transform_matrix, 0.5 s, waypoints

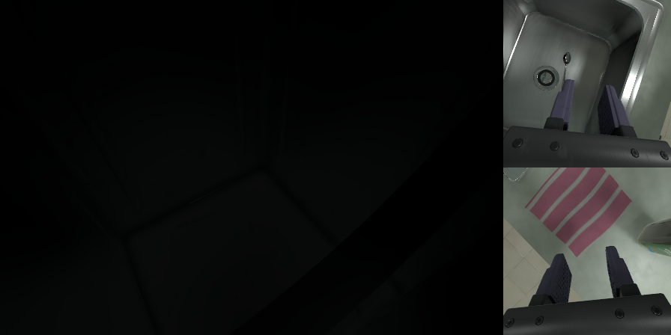R 404 -185 1107, 29 41 -86, 82 -58 0, 46. L 508 366 1046, 10 -59 -80, -98 -17 1, 33. Base. Camera -58 29 1756, 56 -36 -75, -55 -84 -1
right matrix: 0.496 0.818 0.292 0.404 0.708 -0.575 0.410 -0.185 0.503 0.003 -0.864 1.107; gripper: 0.046
left matrix: 0.144 -0.985 0.096 0.508 -0.789 -0.173 -0.590 0.366 0.597 0.009 -0.802 1.046; gripper: 0.033
base: 0.000 0.000 0.000

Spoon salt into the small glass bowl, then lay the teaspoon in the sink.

done
